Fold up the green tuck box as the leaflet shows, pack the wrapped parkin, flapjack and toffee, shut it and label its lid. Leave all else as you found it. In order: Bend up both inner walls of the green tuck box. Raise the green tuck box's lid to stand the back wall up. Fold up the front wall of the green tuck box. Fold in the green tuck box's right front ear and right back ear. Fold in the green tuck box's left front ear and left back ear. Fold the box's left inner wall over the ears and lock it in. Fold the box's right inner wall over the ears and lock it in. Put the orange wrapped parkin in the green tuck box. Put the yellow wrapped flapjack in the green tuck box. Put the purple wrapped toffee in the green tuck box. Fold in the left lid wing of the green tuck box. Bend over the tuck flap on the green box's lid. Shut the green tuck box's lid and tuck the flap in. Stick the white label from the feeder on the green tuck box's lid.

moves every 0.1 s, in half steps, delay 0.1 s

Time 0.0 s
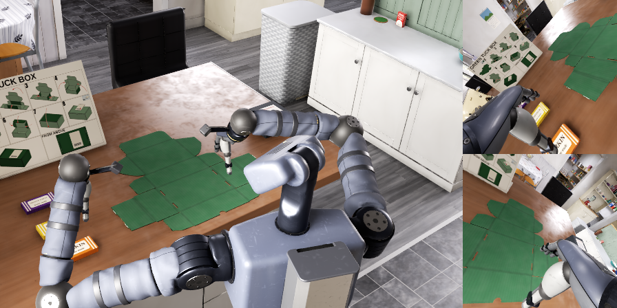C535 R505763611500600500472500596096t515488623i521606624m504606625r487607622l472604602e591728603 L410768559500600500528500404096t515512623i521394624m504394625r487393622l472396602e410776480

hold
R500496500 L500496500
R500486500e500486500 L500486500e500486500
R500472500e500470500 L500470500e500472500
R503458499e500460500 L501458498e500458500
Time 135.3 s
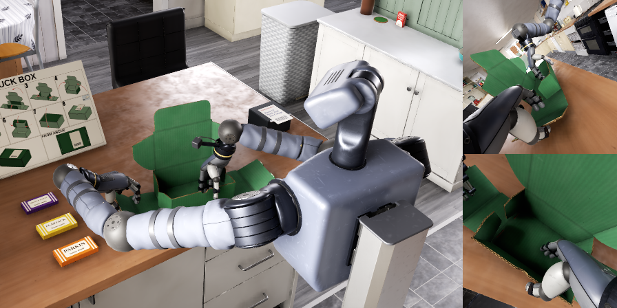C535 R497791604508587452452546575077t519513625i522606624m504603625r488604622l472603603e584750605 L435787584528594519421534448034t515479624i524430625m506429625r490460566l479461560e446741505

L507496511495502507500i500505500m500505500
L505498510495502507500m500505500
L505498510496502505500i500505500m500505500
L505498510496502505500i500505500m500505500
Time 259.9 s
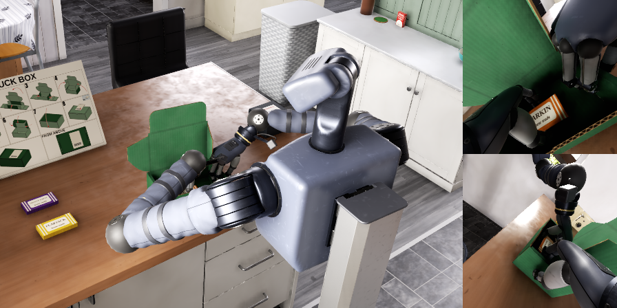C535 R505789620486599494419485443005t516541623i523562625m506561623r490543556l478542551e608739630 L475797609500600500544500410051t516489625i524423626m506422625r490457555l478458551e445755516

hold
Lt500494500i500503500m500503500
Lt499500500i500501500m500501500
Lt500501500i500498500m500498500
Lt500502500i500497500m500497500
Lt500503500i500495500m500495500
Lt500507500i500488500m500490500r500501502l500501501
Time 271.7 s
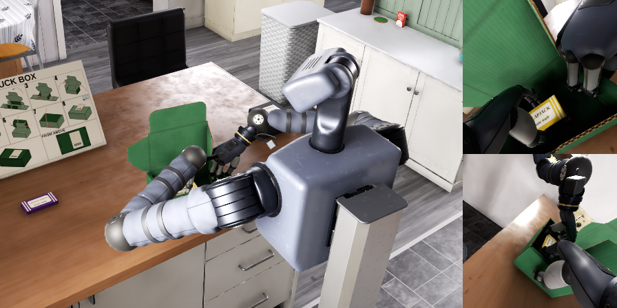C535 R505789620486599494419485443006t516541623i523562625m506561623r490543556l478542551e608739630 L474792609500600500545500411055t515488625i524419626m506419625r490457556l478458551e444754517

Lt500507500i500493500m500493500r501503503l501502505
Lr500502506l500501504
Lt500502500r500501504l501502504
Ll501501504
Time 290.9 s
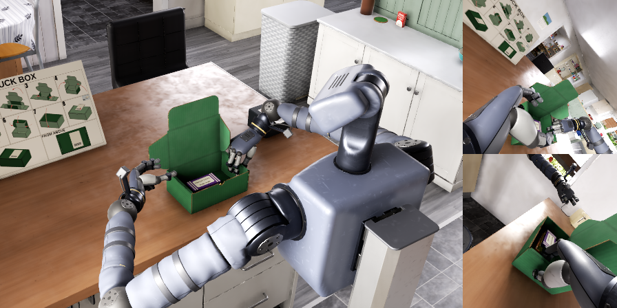C535 R519789634486599493425485436005t517541624i524562625m506561624r490543556l478542551e607737613 L462752580578502563562483424065t515493625i524414625m506414625r490460566l478461560e454751452

Le533548508
Rm500497499 Le538552514
Le532542512
hold
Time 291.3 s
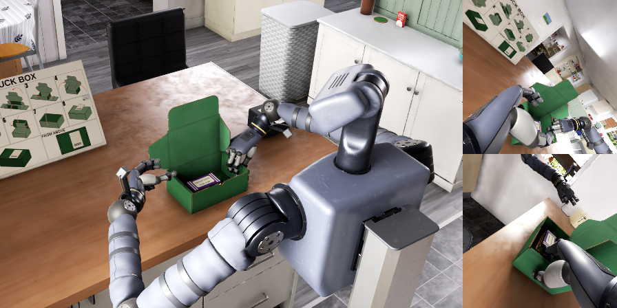C535 R519789634486599493425485436006t517541624i524562625m506561624r490543556l478542551e606737613 L462752580577502563562483424065t515493625i524414625m506414625r490460566l478461560e461761455

hold
hold
Lt501499500i500499500
Lt522487501i500488499m500493501r500500502
Lt548463491i502466490m500474500r500499520l501502508
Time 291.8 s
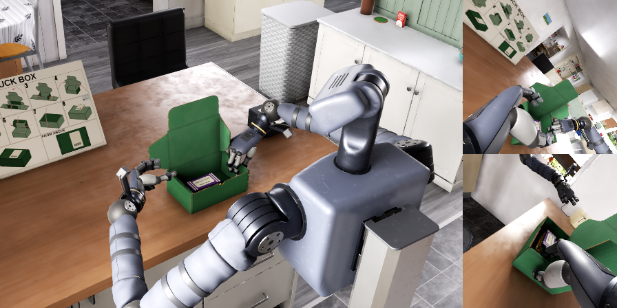C535 R519789634486599493425485436006t517541624i524562625m506561624r490543556l478542551e606737613 L462752580577502563562483424064t520491625i524410625m506413626r490460567l478461560e461761455

Lt554440474i502455480m499451490r496468550l495487535
Lt530427457i502459475m498447480r493415542l486449543
Lt495435457m498461478r493398508l478421519
Li501488489m499483488l483433493
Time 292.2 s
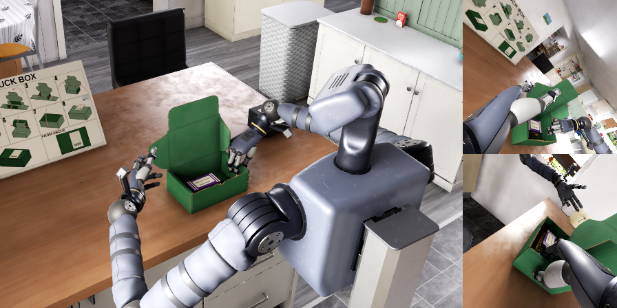C535 R519789634486599493425485436006t517541624i524562625m506561624r490543556l478542551e606737613 L462752580578502563562483424041t573414585i527361601m505354609r483384618l465415606e461761455

Lt489485490m499493493l494466484
Lt492496499i500498498m500497497r500494493l501489491
L501500509500498500500t496498500m500498497r500498497l502494495
L507500539500494500500t496498499l501496496
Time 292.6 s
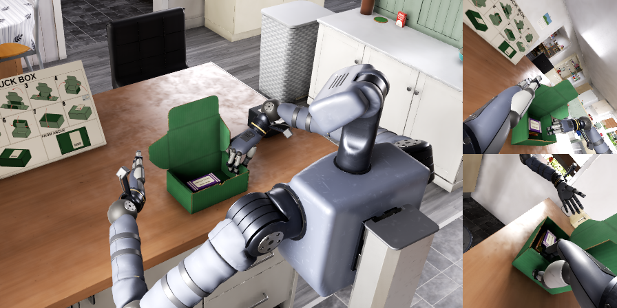C535 R519789634486599493425485436006t517541624i524562625m506561624r490543556l478542551e606737613 L462752581577502564563483424031t557397575i527356597m504347602r482356598l460379588e461761455

L510500565500490500500
L510500572500488500500
L509500563500490500500
Rt501510497m500496498 L504500546l500501500
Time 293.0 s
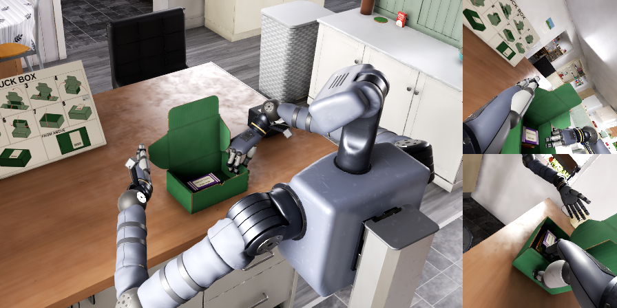C535 R519789634486599493425485436006t517541624i524562625m506561624r490543556l478542551e607737613 L464752595573502569568483429029t555396574i527356597m504347602r482355597l460379587e459761466

Rt501511496i499494498m500495497 L502500530
Rt501508497i499495499m500496498 L501500515l500501500
Ll499496495
Rt501509497
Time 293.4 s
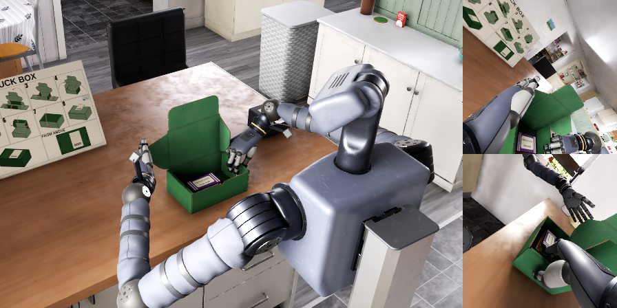C535 R519789634486599493425485436006t517541624i524562625m506561624r490543556l478542551e606737613 L465752600572502569568483429029t555396574i527356597m504347602r482355597l461382591e459762471

hold
hold
L515500495499496502500l500498497
L531502490499490502500
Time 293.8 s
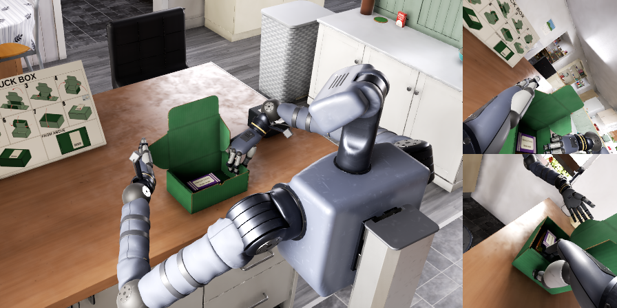C535 R519789634486599493425485436005t517541624i524562626m506561624r490543556l478542551e606737613 L466752599571502570569483430029t555396574i527356597m504347602r482355597l460379588e458762470

L539502487499490502500l500501501
L538500488500490500500l499498497
L539500491497488501500
L543502494497486501500
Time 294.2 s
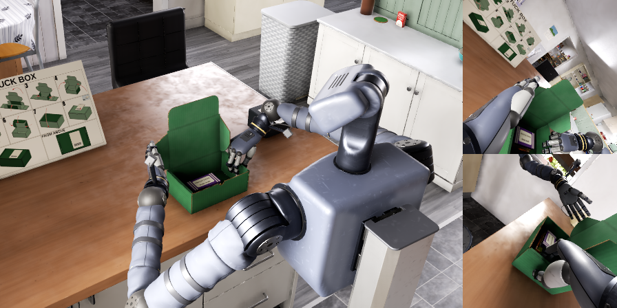C535 R519789634486599493425485436006t516541624i524562626m506561624r490543556l478542551e607737613 L473752597565504576576483437031t555396574i527356597m505344599r482355597l460380589e467770468

Rt502511496i499494498m500495498 L546504502497478503500m499502503l500497496
Rt502513495 L547504511497472503500
Ri499494498 L546504515497468503500m497503505
L545504516497470503500m497505506e618546543
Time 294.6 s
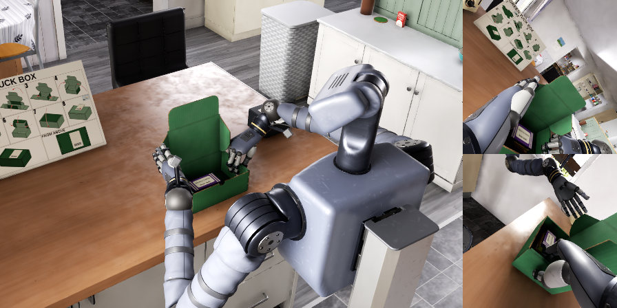C535 R519789634486599493425485436005t517541624i524561625m506561624r490543556l478542551e606737613 L481753598548507587587485453032t555396574i527356597m506343597r482355597l461379588e492785475

L542504513497480501500m497507508e571522528
L539504510498492499500m497507508e527508514
L535502509497502497500e497500508
L533496508496506494500e476494506
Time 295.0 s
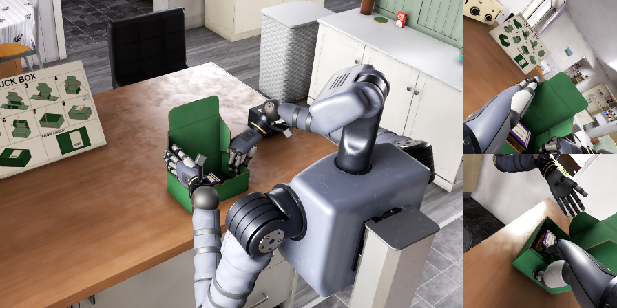C535 R519789634486599493425485436005t517541624i524561625m506561624r490543556l478542551e607737613 L489753600539509592591484462029t555396574i527356597m504347603r482355597l461379588e501788479

L524488504490512488500e453486513
L516482502485520484500
L509482499487526483500
L504486495493530485500m500502502
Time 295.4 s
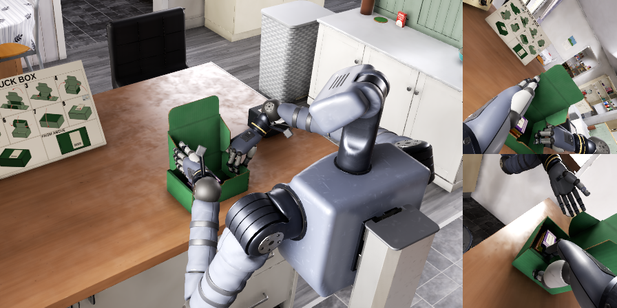C535 R519789634486599493425485436005t517541624i524561625m506561624r490543556l478542551e607737613 L494750601551511585584472453029t555396574i527356597m503348603r482355597l461379588e489784482

L500490489498534487500
L498494489504534489500
L496496492505520493500
Lm501502502
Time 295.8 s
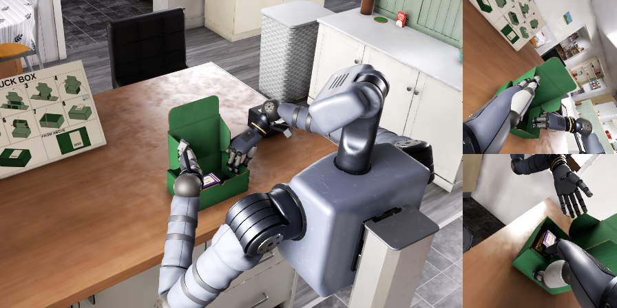C535 R519789634486599493425485436005t517541624i524561625m506561624r490543556l478542551e607737613 L493748598568506573570466437029t555396574i527356597m503348603r482355597l461379588e476777477

Lm501501501
L502500501500502500500
Rt502512496 Ll500501501
Rt502513495 Ll499498497
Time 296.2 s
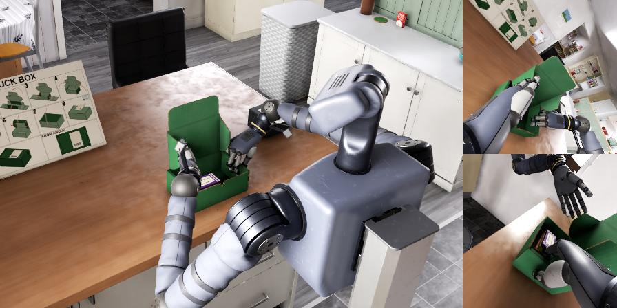C535 R519789634486599493425485436005t517541624i524561625m506561624r490543556l478542551e606737613 L493748598569506573570466437029t555396574i527356597m503347602r482355597l461379588e476777477

Rt502509497i499496499m500497499 Lm501501501
Lm502501501
L504500501
hold
hold
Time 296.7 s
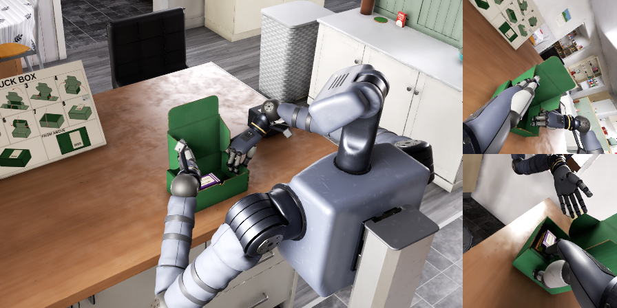C535 R519789634486599493425485436006t517541624i524562626m506561624r490543556l478542551e606737613 L494748598569506573570466437030t555396574i527356597m505347602r482355597l460379588e476777477

hold
L496496505m501501502
L490492511
L486490514501504498500
L487492512501506498500
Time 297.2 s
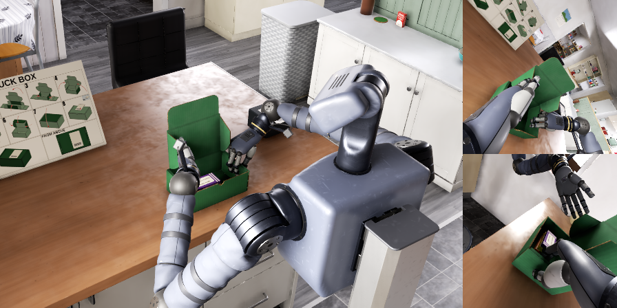C535 R519789634486599493425485436006t517541624i524562626m506561624r490543556l478542551e606737613 L492747600569506572569466436030t555396574i527356597m505347602r482355597l460379588e474776479

L493496508503512497500m501502502
Rt501510496i499494498m499496498 L498500506504516495500
Rt501511496i499493498m499495498 L499498502503512497500
Rt501513496m499494498 L500498500m501500500
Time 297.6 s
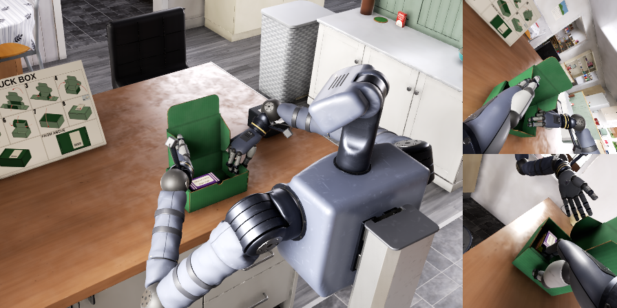C535 R519789634486599493424485436005t517541624i524562626m506561624r490543556l478542551e606737613 L491746601575503566563465430029t555396574i527356597m505347603r482355597l460379588e469773479

Rt501510496m500496498 Ll500501501
Rt501509497i499494498m500497499 Ll500498497
Rt501508497
Rt501507498i500496499m500497499 Lm500501500
R500496500t500502500i500499500m500499500
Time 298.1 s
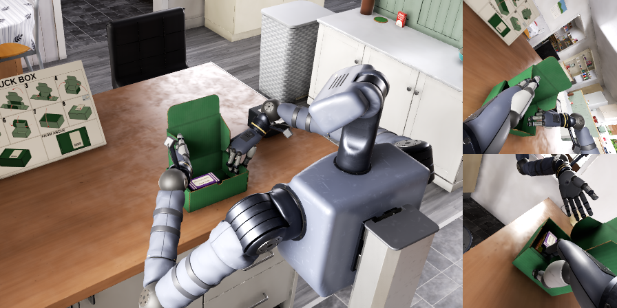C535 R519789634486599493424485436005t517541624i523562626m506561624r490543556l478542551e606737613 L491746601575503566562466430030t555396574i527356597m505346602r482355597l461380589e469772479

R500492500t500499500i500501500m500501500
R500490500t500498500i500502500m500502500 Lm501502502
R500488500t500497500i500503500m500503500
R501488498t500496500i500504500m500504500
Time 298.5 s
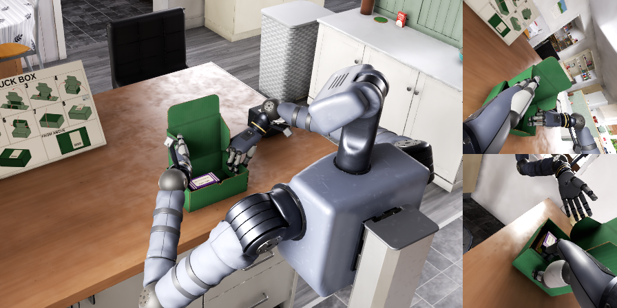C535 R519788634486599493424485436010t517539625i524564626m506563624r490543556l478542551e607736613 L491746601575503566562466430030t555396574i527356597m504347601r482355597l461379588e469772479

R501490498t499484500i500511500m500512501r500498505l501498503
R500490500t499481500i500513500m500515501l500499503
R500492500t499484500i500508500m500510501r500498509l500499504 Lm500502503
R500494500m500503500r500499508l500499502
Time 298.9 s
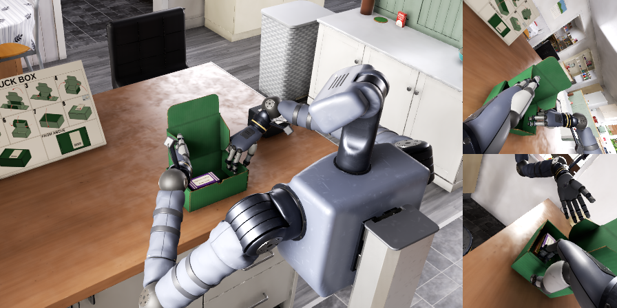C535 R519786634486599493425485436038t516523625i524576626m506576626r490541560l478541554e607736614 L491746601575503566562466430030t555396574i527356597m505347601r482355597l461379588e469772479

Rt499497500r500500509l501497505
Rr500500503l501498505 Lm500501502
Rl501499505
Rl501501503 Lm500501501
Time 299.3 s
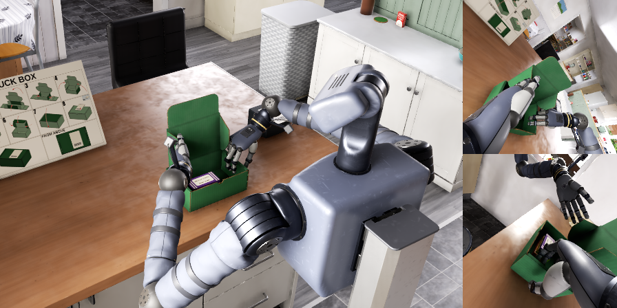C535 R519785634486599493424485436044t515518625i524577626m506577625r490540569l479538559e607735614 L491746601575503566562466430030t555396574i527356597m505347602r482355597l461379588e469772479

Rr500500498l500501501 Lm500502502
R501500498
R501498496 Lm500501501
R501498496
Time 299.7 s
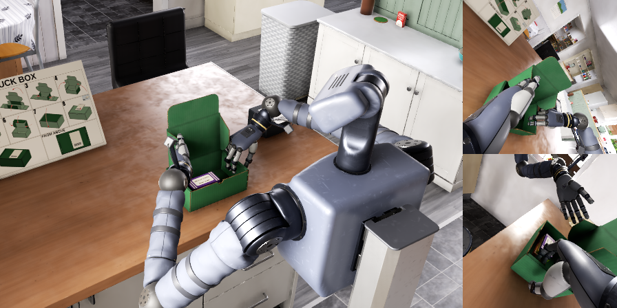C535 R519785633486599493424485436044t515518625i524577626m506577625r490540567l479539561e608735614 L491746601575503566562466430029t555396574i527356597m504347603r482355597l461379588e469772479

Rl500500499 Ll500501501
Ll499498497
hold
R500496500l501500500 L500502500502498501500m500501500
R502480501l501500500 L497508503504484508500m500501500
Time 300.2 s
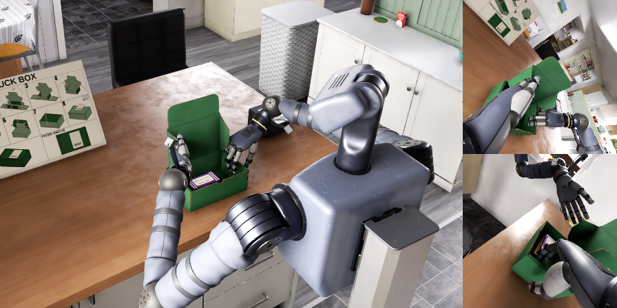C535 R519785633486599493424485436044t515518625i524577626m506577625r490540566l479539560e608735614 L491746601575503566563466430029t555396574i527356597m504347602r482355597l460380588e470773479

R504460501 L494516504506468517500m500499500
R506450502 L492520505510458521500m500501502
R509450503500502500500 L490518505510458521500m500500501
R525450513501514498500 L486510493507466515500m500501500
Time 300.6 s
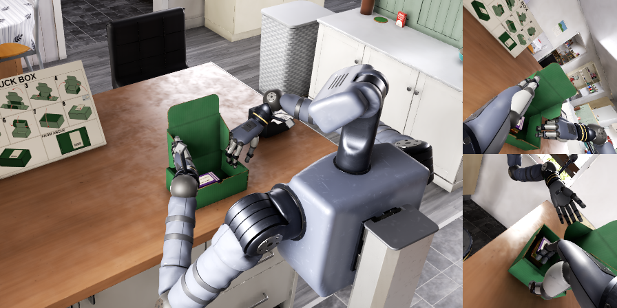C535 R520777633486599493424485436044t515518625i524577626m506577625r490540566l479539560e610732615 L489750602557507582581478445029t555396574i527356597m504348604r482355597l460379588e487783480

R546450521499528496500e565472509 L481500476503476510500m500498498
R566448530498542493500e590466505 L479488458502486505500m500497497
R579448535498550493500e599466498 L481480446501494503500m500498497
R581452536500550494500 L484480445499498504500m500497496
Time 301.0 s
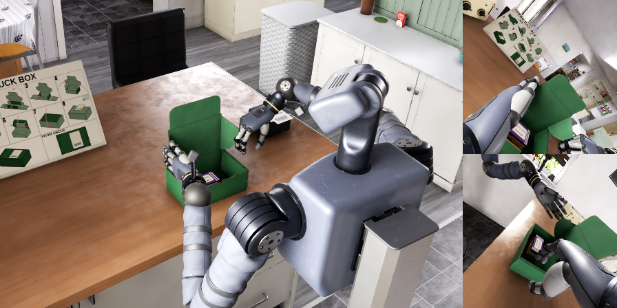C535 R531766639489599496411488456044t515518625i524577626m506577625r490540566l479539560e627725616 L484749597543508590589485458030t555396574i527356597m504347603r482355597l460379588e493785474

R571456532500546494500 L490480452495502509500m500500499
R549468524499534496500 L501486468487512523500e431470473
R525478518499522497500 L512494485479520535500m500501501e406454485
R512484513498514499500 L513498494475526540500e401444498
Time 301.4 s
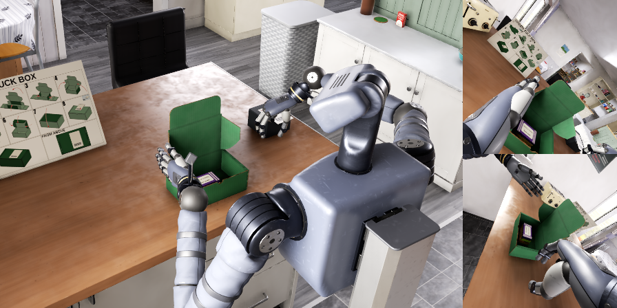C535 R544758645491600499402491484044t515518625i524577626m506577625r490540566l479539560e640721614 L484746588546520587589493454030t555396574i527356597m504346601r482355597l460379588e480779468

R509486510500512500500 L513496494474528542500l500501501e404436507
R512486509500510500500 L514492492473528544500l500498497
R512484509500510500500 L512490491475528546500
R512484509500512500500 L509488493475528546500
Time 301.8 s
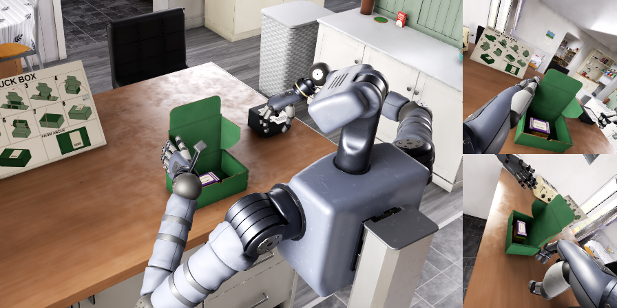C535 R546754647491600499401491493044t515518625i524577626m506577625r490540566l479539560e642719613 L487746586551551570578508437030t555396574i527356597m504346602r482355597l461380589e461765471

R511486510500512500500 L505486491473526544500
R511486510500512500500 L503484492473526544500
R510486508500510500500 L502482494473528544500
R510486508500510500500 L500478494473528544500
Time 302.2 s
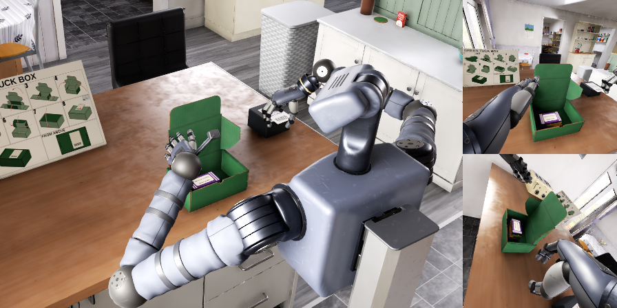C535 R549751649491600500400491502044t515518625i524577626m506577625r490540566l479539560e645718613 L487744583541578548559517421030t555396574i527356597m504346602r482355597l461379588e450752479

R512486509500512500500 L498474495473528544500
R512486509500512500500 L497470497475528544500
R512486509500512500500 L496468499475526544500
R511486510500510500500 L498466499473526544500
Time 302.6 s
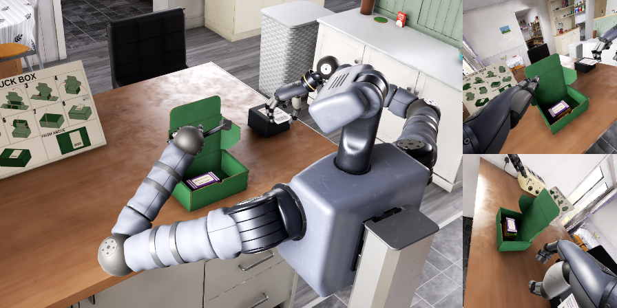C535 R551748651491600501401491511044t515518625i524577626m506577625r490540566l479539560e647716612 L486739581520595524535516408030t555396574i527356597m504346602r482355597l461379588e445739492

R510486508500510500500 L497466501475526540500
R507492505 L497478501484516526500
hold
hold
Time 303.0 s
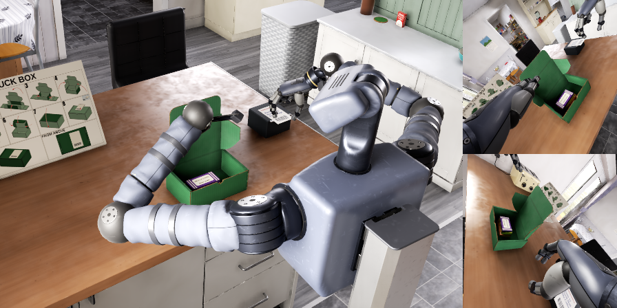C535 R553746653491600501402491516044t515518625i524577626m506577625r490540566l479539560e648716612 L485734581498600508518508402030t555396574i527356597m504346602r482355597l461379588e445731501

hold
hold
L504492546498500499500
L507482592494500498500
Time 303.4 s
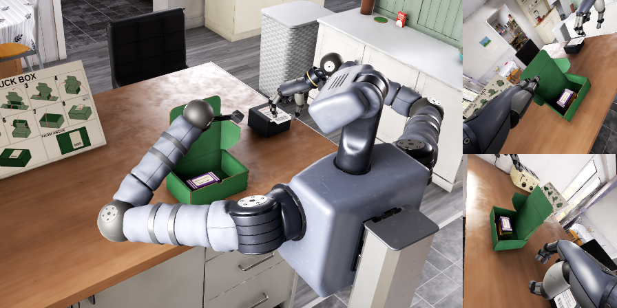C535 R553746653491600501402491516044t515518625i524577626m506577625r490540566l479539560e648716612 L484734581499600508518508402030t555396574i527356597m504346602r482355597l461379588e446730504

L508478612492500499500
L508482613492500499500l500501501
L505484610494500500500l499498497
L505488604496500499500
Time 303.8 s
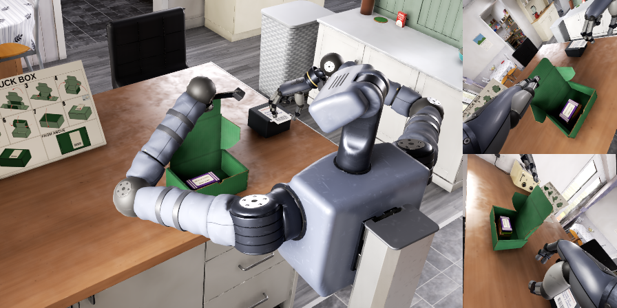C535 R553747653491600501402491516044t515518625i524577626m506577625r490540566l479539560e648716612 L486730605500600501518501402030t555396574i527356597m504346602r482355597l461380589e455724524

L504504589498500499500
R500498500 L503520573
L503534544
L505538517l500498497
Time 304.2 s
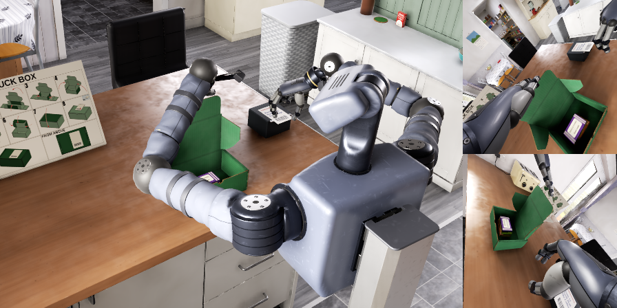C535 R553746653491600501402491516044t515518625i524577626m506577625r490540566l479539560e648715612 L487732622500600499518499402030t555396574i527356597m504346602r482355597l460379588e462722534

L502526501
hold
hold
hold
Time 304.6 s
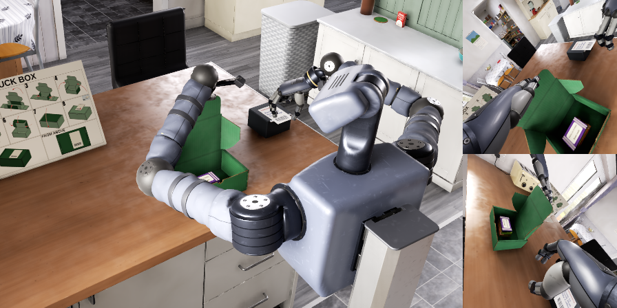C535 R553746653491600501402491516044t515518625i524577626m506577625r490540566l479539560e648715612 L487736623500600500518500402030t555396574i527356597m504346602r482355597l461380588e462724533

L510502489
L517504476
L520502469
L522502468e490502488
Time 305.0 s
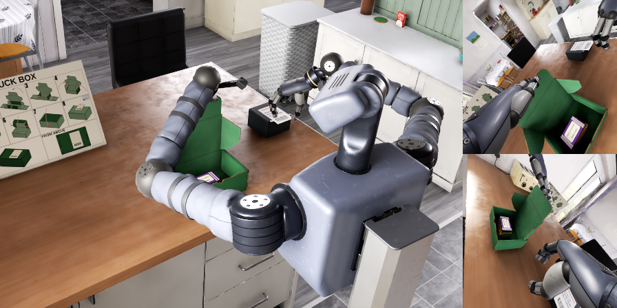C535 R553746653491600501402491516044t515518625i524577626m506577625r490540566l479539560e648715612 L490737620500600500518500402030t555396574i527356596m504346602r482355597l461380588e461725532

L524502470
L521504471500500500500
L521508471506500500500
L521514471512500502500
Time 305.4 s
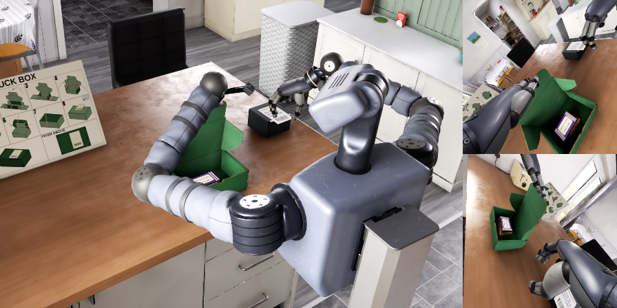C535 R553746653491600501402491516044t515518625i524577626m506577625r490540566l479539560e648715612 L495737614500600501518501402030t555396574i526356596m504346602r482355597l461380588e459727529

L521520471518500504500
L520526473522500504500
L520532475524502504500
L519536477528502506500i501501501
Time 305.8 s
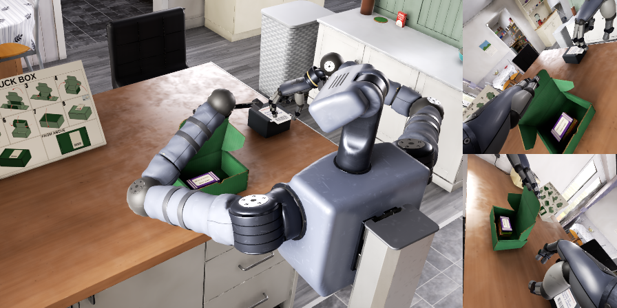C535 R553746653491600501402491516044t515518625i524577626m506577625r490540566l479539560e648715612 L499742609497599516518516403030t555396574i526355596m504346602r482355597l461379588e457735521

L518538481530500505500
L516540485532500505500i501502502
L514542490534500506500l499498497
L512548496536500507500i501502502l499498497
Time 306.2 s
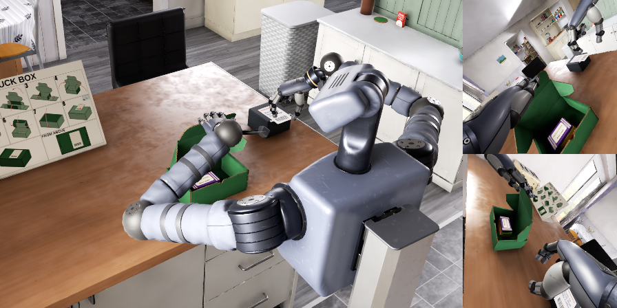C535 R553746653491600501402491516044t515518625i524577626m506577625r490540566l479539560e648715612 L502749606493592539517539410030t555396574i527356596m504346602r482355597l461378587e456747511

L508548501537500505500i501502502
L504546506537500505500l500502501
L500544513535500504500l500500498
L495544519535500504500i499499499l500500498e524548458
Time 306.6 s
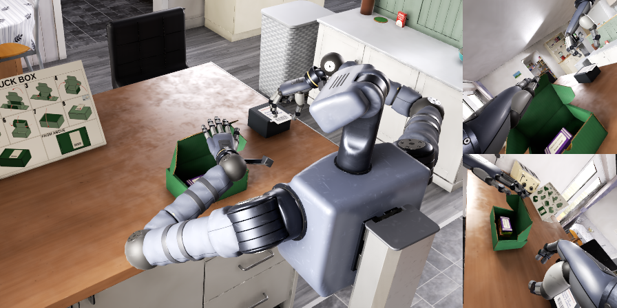C535 R553746653491600501402491516044t515518625i524577626m506577625r490540566l479539560e648715612 L504757607488577563514564424029t555396574i528358598m504346602r482355597l460377586e460759500

L491546524535500504500l499500497
L490548528534500506500
L489546526526500503500
L487546523516500502500l499505503
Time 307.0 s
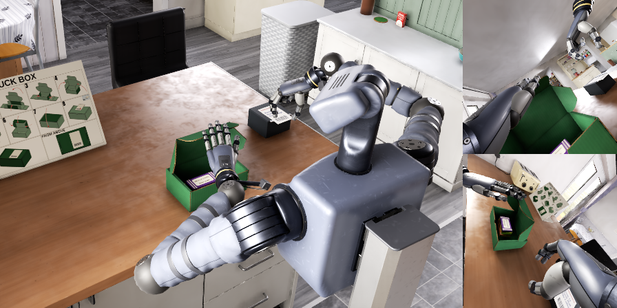C535 R553746653491600501402491516044t515518625i524577626m506577625r490540566l479539560e648715612 L503764612485557581510582444029t555396574i527357597m504346602r482355597l461375581e468769493

L485544518507500498500l499502503
L484542515
L481536517l498501503
L479534518l498503504e504502506
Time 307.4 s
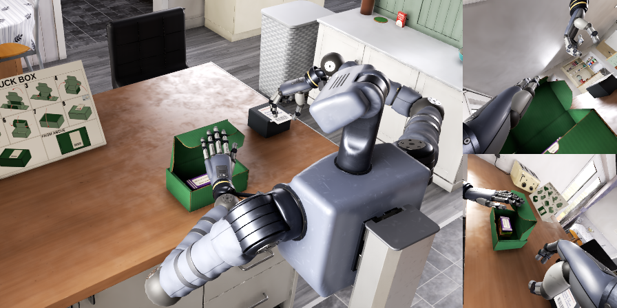C535 R553746653491600501402491516044t515518625i524577626m506577625r490540566l479539560e648715612 L501772615485553584509585448029t555396574i527357597m504346602r482355597l461375581e472773491

L476532519e502500507
L475530521l498504505
L475530521
L477528522
